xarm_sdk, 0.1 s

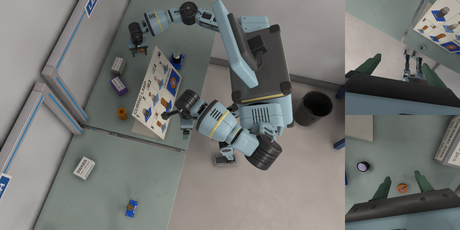R 643 -337 52, -1 2 -100, 99 17 0, 64. L 392 272 399, 0 0 -100, 0 -100 0, 110. Base. Camera 448 722 1521, 0 -40 -92, -100 1 0
right.set_servo_cartesian([643.4, -337.5, 52.1, -179.7, -1.1, 99.6])
right.set_gripper_position(495)
left.set_servo_cartesian([392.3, 272.2, 398.6, 180.0, -0.1, 0.0])
left.set_gripper_position(850)
base.move(0.0, 0.0, 0.0)

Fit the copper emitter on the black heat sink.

right.set_servo_cartesian([642.2, -376.3, 60.1, -179.7, -1.1, 99.6])
left.set_servo_cartesian([392.3, 271.9, 398.8, 180.0, -0.1, 0.0])
base.move(-0.2, -0.1, 0.0)
